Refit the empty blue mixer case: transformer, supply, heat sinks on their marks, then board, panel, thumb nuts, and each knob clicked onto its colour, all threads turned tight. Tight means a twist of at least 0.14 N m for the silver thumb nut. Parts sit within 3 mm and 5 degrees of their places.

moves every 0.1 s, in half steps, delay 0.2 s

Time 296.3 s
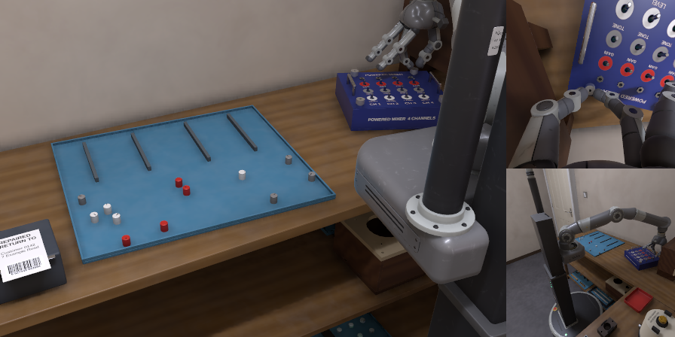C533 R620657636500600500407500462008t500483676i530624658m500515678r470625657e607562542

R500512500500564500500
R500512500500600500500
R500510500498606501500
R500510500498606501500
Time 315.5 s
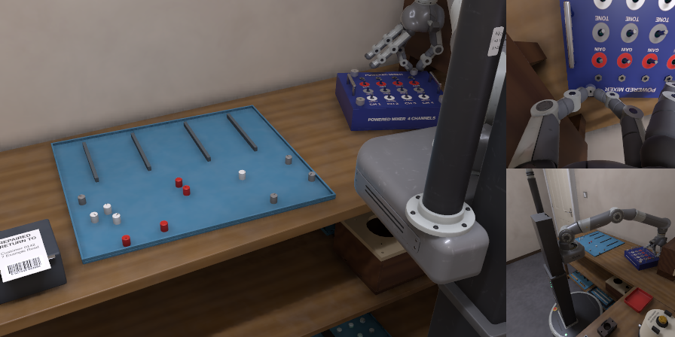C533 R620659637500600500400500507009t500483676i530624658m500515678r470625657e606563542

R500508500500604500500
R499508498498604501500m500498500
R499506498499598503500
R497506499501562502500m500497499
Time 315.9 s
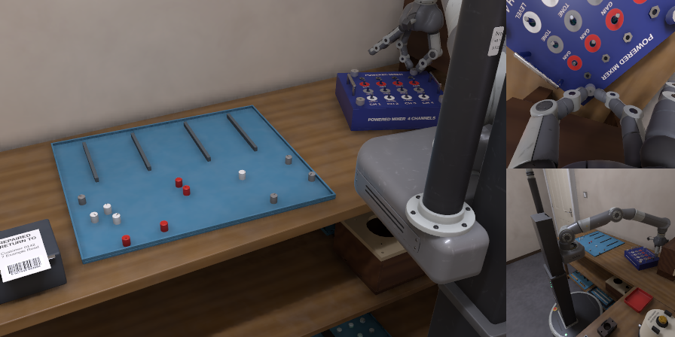C533 R620659637501600500435500576010t500483676i530624658m500516678r470625657e602564543

R497506499500522500500t500501500
Rt500502500m500496499
hold
R499504498500496500500t500497500m500501499
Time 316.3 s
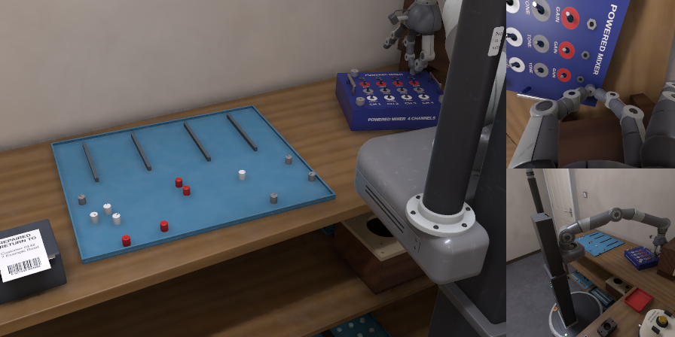C533 R620659636500600500476500597011t500482676i530624658m500516679r470625657e600564543

R497498499500460500500t500491500m500507499
R497490499498422501500t500489500m500508499
R500488500500406500500
R502494499500402500500t500497500
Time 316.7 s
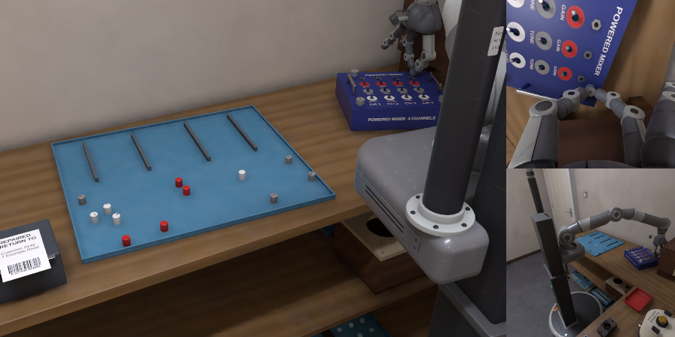C533 R620659636500600500463500593015t500480676i530624658m500518678r470625657e601564543

R499500498500402500500
R500500500500402500500t500501500
R500498500500402500500
R500498500500410500500
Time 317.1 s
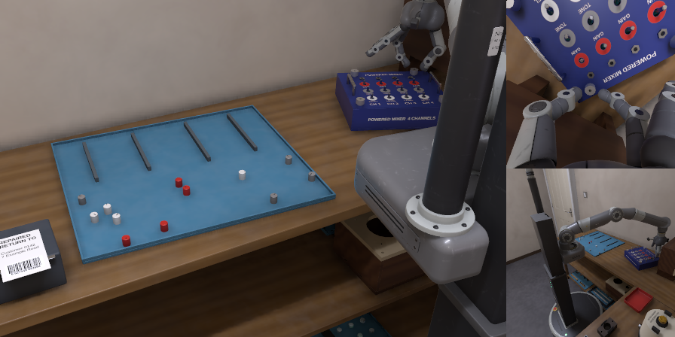C533 R620657636500600500410500543029t500472676i530624658m500524678r470625657e604562542

R500500500500444500500
hold
hold
hold
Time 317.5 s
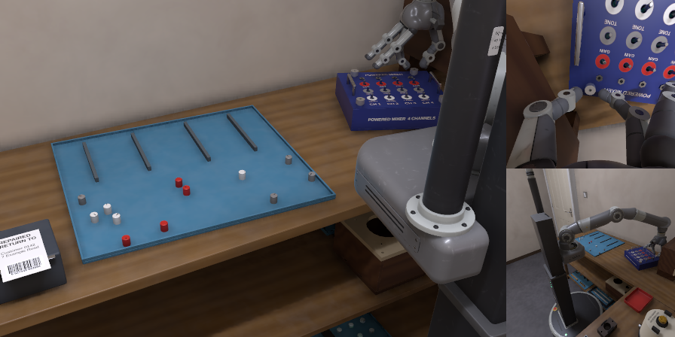C533 R620657636500600500402500482028t500473676i530624658m500524678r470625657e607562542

hold
hold
hold
R499508498
R499516498498500501500e493512505
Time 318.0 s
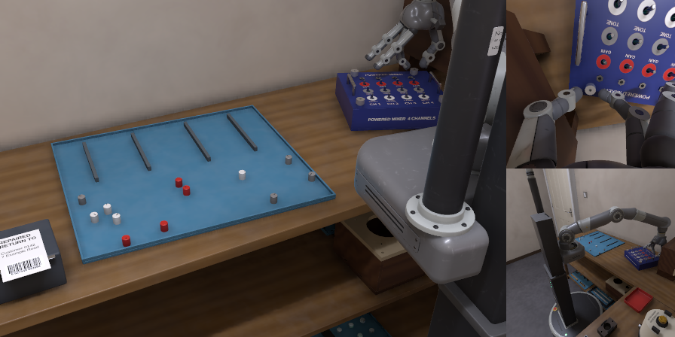C533 R620657636500600500402500481028t500473676i530624658m500524678r470625657e607562542

R500518500
R500516500
hold
hold
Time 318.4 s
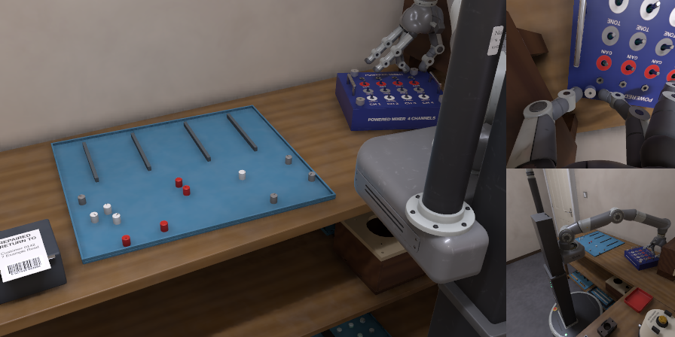C533 R620660636500600499402500481028t500473676i530624658m500524678r470625657e606564542

hold
Rt500506500m500496501
hold
Rt500506500m500495500
Rt500501500m500494500
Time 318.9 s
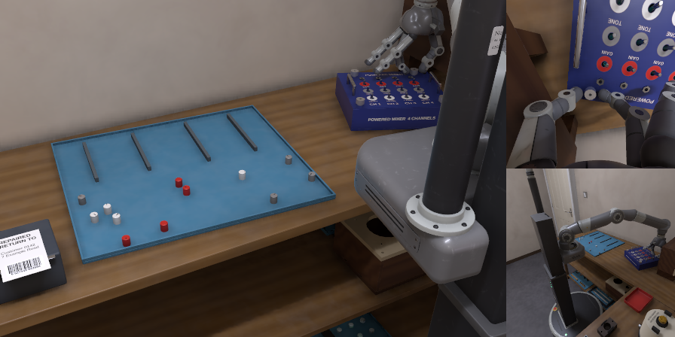C533 R620661636500600500402500481026t500474676i530624658m500524678r470625657e606564542

Rm500494500
Rt500507498m500492497r500499501
Rt500519492i500498502m500475488r500496503
Rt500530486i500494505m500461477r500493506
R500500500500510500500t500533483i500490508m500456473r500493506
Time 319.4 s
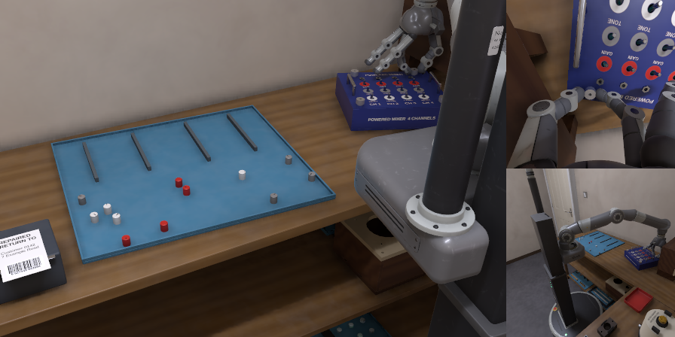C533 R620661636500600500402500481018t500477677i530624658m500518679r470625657e606564542

R498498501500528500500i500491507r500492506
R498498501500540500500i500492506r500492506
R498498501500544500500t500531484i500492505r500492506
R498498501502544499500i500492505r500492505
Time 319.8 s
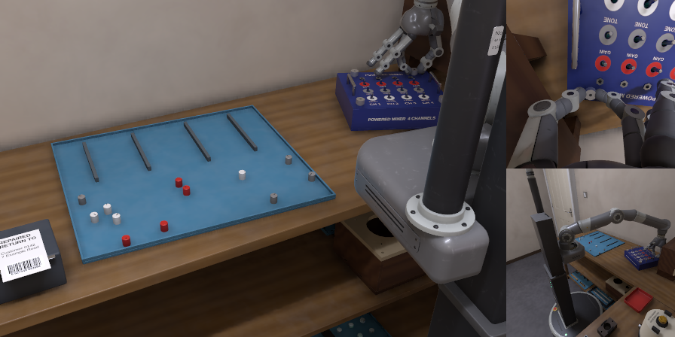C533 R620661636500600499400500491014t500480675i530615665m500517678r470617664e606564543

R500498500502544499500i500493504r500492505
R500498500500544500500i500493504
R499498503500546500500i500494503r500494503
R498498501500546500500i500495503
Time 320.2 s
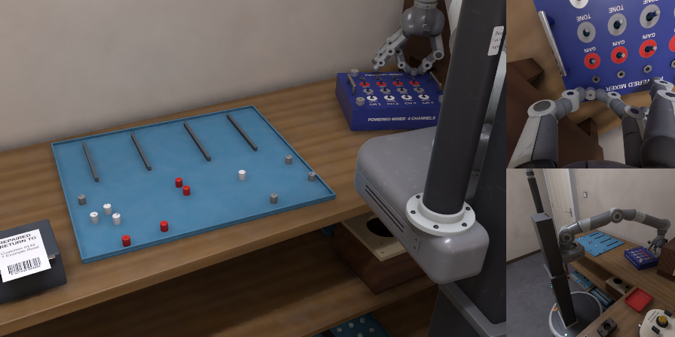C533 R620661636500600500403500524014t500480675i530606671m500517678r470606671e605564543

R498498501500544500500i500496502r500495502
R501498502500538500500i500496501r500495502
R501498502502526499500i500498501r500495502
R501500502500492500500i500497501
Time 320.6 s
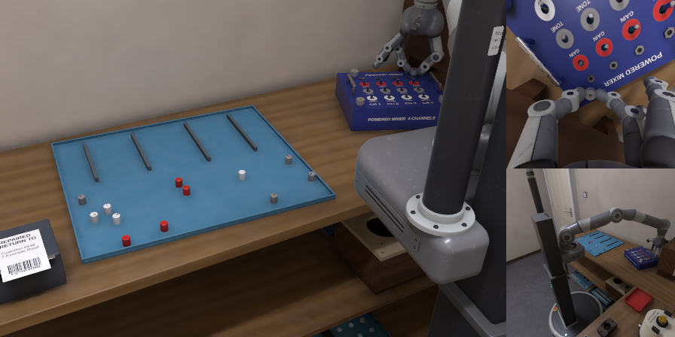C533 R620661636499600500417499555014t500480675i530599675m500517678r470600674e603564543

hold
hold
hold
hold
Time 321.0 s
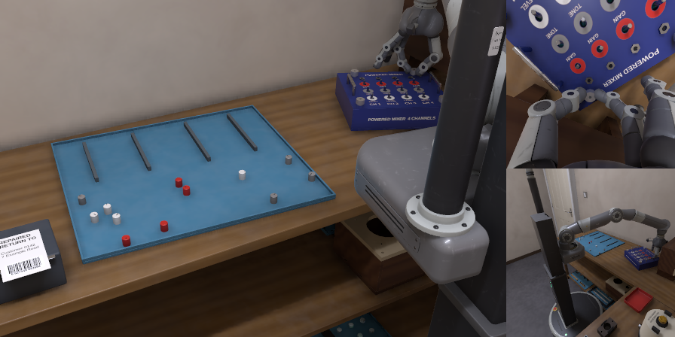C533 R619661635498600499419499558012t500481675i530595676m500516677r470595676e603564543

hold
R500500500500500500500
hold
hold
R502500503
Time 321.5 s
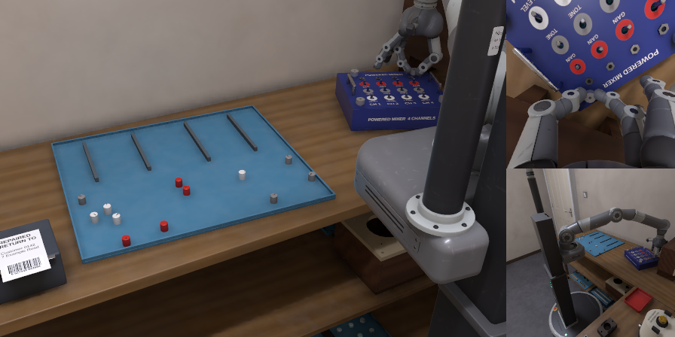C533 R619661635498600499419499559011t500481675i530594676m500515677r470595676e603563543

Rt500523490m500468483
Rt500508497m500488495
Rt500499500m500501500
Rt500498500m500502500
Rt500498500m500503500
Rt500497500m500503500
Rm500503500
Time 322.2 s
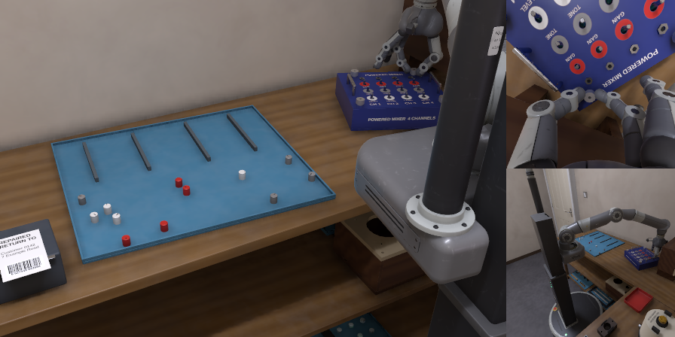C533 R619661635498600499419499559016t500478675i530594676m500517677r470595676e603563543

Rt500497499
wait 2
Rt500499500
Rt500501501i500507497m500501500r500507497
hold
Rm500501500
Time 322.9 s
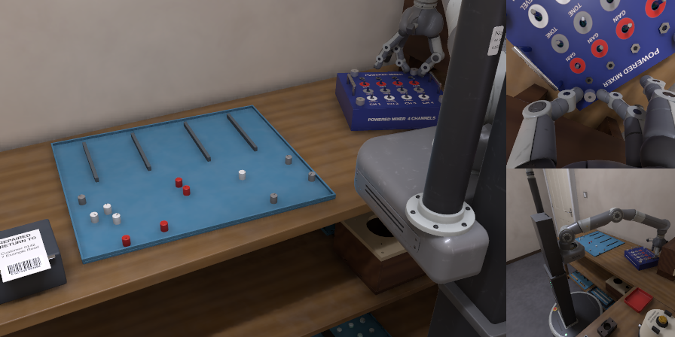C533 R619661635498600499419499559023t500474675i530594676m500521677r470595676e603564543

Rt500501500
Ri500501499
R501500502
R502496503502498499500
R502494503
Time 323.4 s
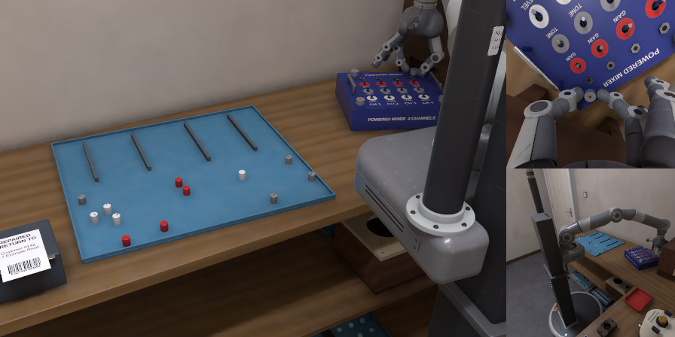C533 R619661635499600499419499559023t500475675i530601674m500522677r470602673e603564543

R501490502500492500500i500508496m500501500r500508495
R504486502500456500500t500499500i500514491m500502500r500515490
R505482504501420497500i500516489r500516489
R502484503501408497500i500514490r500513490
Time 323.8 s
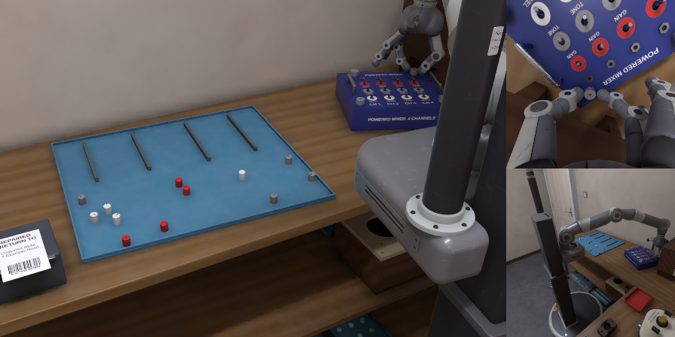C533 R620660636499600500417499556023t500475675i530603672m500522677r470604672e603563543

R500494500502412499500i500510493m500501501r500509493
R500502500500438500500i500506495
R500500500500470500500t500499500r500503497
R498500501500490500500i500502498
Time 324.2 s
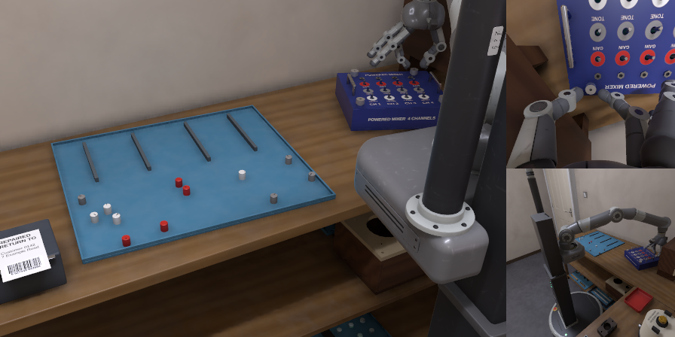C533 R620657636500600500400500494026t500475675i530622659m500524678r470621660e606562542

R500500500500498500500i500503497r500501499
hold
Ri500504496
hold
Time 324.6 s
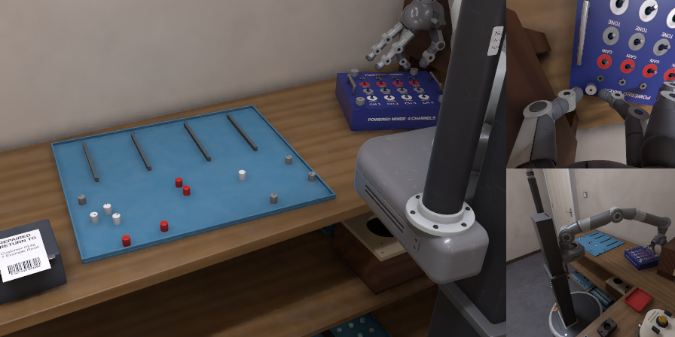C533 R620657637500600500402500480027t500474675i530622660m500524678r470624657e606562542

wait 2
R499508498
R499514498
R499516498
R499514498498502501500
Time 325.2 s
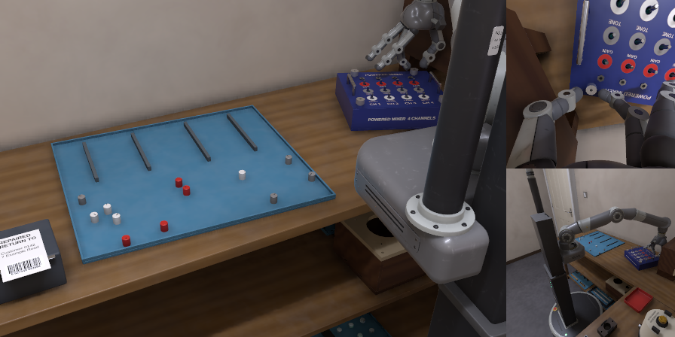C533 R620658636500600500402500481027t500474675i530622659m500524678r470625657e607562542

R499508498
hold
hold
Rt500503501i500503497m500495500
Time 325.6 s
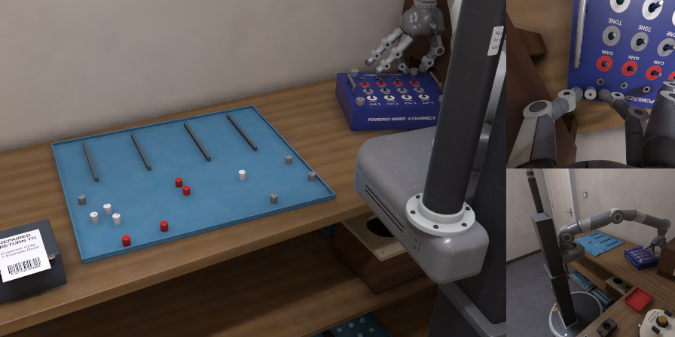C533 R620661636500600499402500481027t500474675i530622659m500524678r470625657e607564543

Rt500504501m500494500
Rt500505500m500494500
Rt500506500m500494500
Rt500502499m500497499
Rt500506498i500502498m500490496r500497503
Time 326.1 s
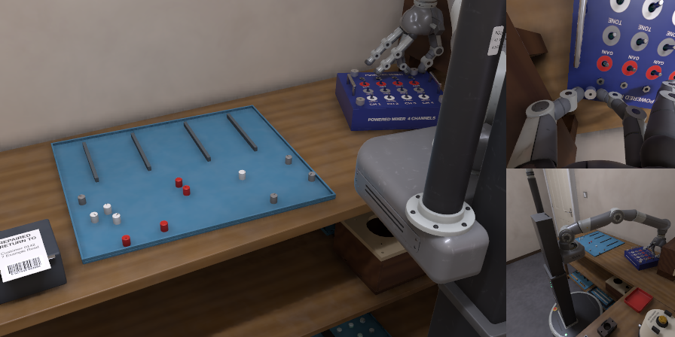C533 R620661636500600500402500481020t500477676i530621660m500520679r470625657e607564543

Rt500511495i500498502m500482492r500494505
Rt500515494i500494505m500477490r500493506
R500500500502502499500i500492506r500492506
R500500500502518499500i500492506r500492506
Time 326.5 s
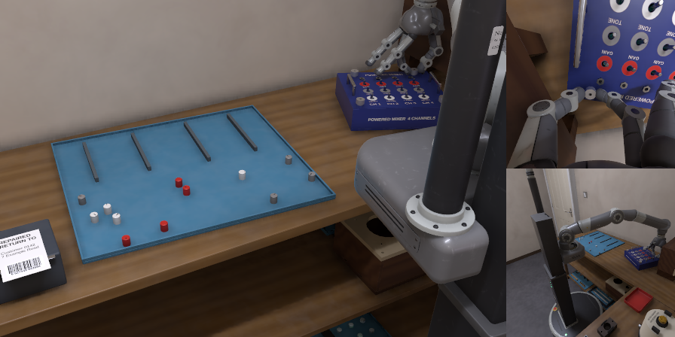C533 R620661636500600499402500481017t500478676i530619662m500518678r470621660e607564543

R500498500500534500500i500494504r500492506
R500498500500542500500i500494504r500492505
R500498500500542500500i500495503r500492505
R500498500500542500500i500495503r500492505
